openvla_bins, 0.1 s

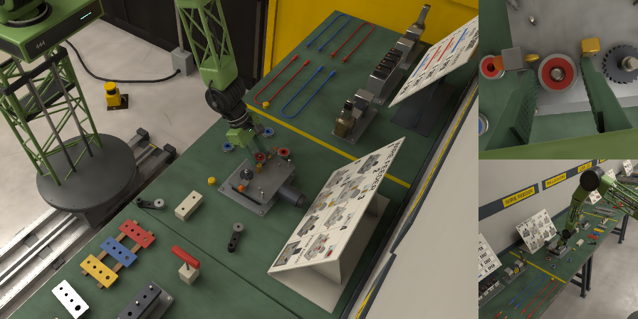R 63 -4 1250, 42 75 51, -51 66 -55, 46. Base. Camera 1040, 1 -63 -77

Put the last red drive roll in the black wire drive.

128 124 123 128 128 128 133 128 128 128
